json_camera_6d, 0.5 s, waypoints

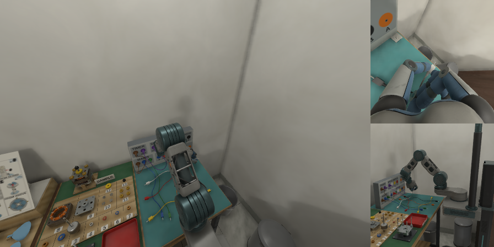R 73 260 904, 63 46 62, 43 46 -78, 7, tips 0 -18 158, -23 0 94, 0 8 157, 17 0 122. Base. Camera 762, 0 -86 -51
{"arm": {"position": [0.073, 0.260, 0.904], "rotation": [0.641, -0.762, -0.093, 0.432, 0.458, -0.777], "gripper": 0.007, "thumb": [0.000, -0.018, 0.158], "index": [-0.023, 0.000, 0.094], "middle": [0.000, 0.008, 0.157], "ring": [0.017, 0.000, 0.122]}, "base": [0.000, 0.000, 0.000]}

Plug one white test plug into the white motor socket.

{"arm": {"position": [0.052, 0.230, 0.889], "rotation": [0.596, -0.779, 0.196, 0.687, 0.367, -0.627], "gripper": 0.000, "thumb": [0.000, -0.007, 0.153], "index": [-0.024, 0.000, 0.099], "middle": [0.000, -0.006, 0.148], "ring": [0.024, 0.000, 0.108]}, "base": [0.000, 0.000, 0.000]}
